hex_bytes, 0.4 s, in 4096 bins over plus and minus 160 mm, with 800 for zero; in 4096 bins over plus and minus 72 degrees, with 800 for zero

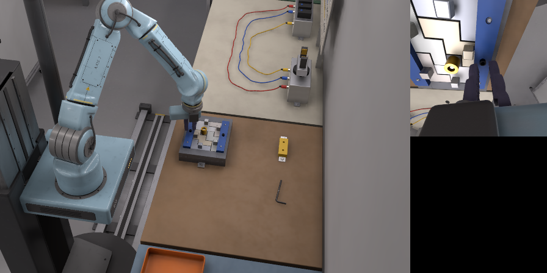R -22 1242 1313, 0 100 1, -99 0 -15, 15. Base. Camera 2163, 1 70 71, 100 -2 0

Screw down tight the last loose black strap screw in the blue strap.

80180A5917FD8027283CF800800800
